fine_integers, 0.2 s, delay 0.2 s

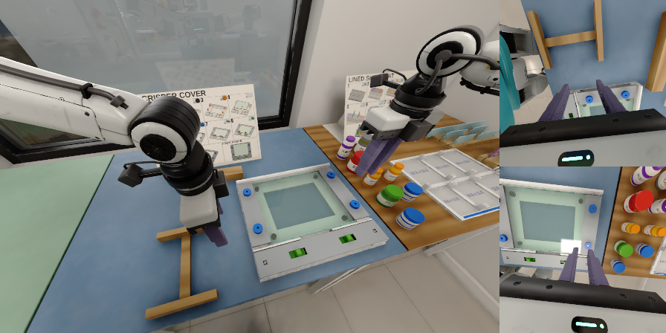R 461 -297 182, 0 0 -100, 22 -98 0, 22. L 325 76 132, 3 -9 -100, 96 26 0, 63. Base. Camera 151 2 497, 71 2 -71, 2 -100 0
46127,-29693,18201,31187,3419,-50,2179,32463,7565,13159,18582,24346,-898,6336,0,0,0

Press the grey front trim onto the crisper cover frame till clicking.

46115,-29685,18181,31173,3416,-57,2179,32480,17437,14450,18873,24719,-335,6336,1,6,3
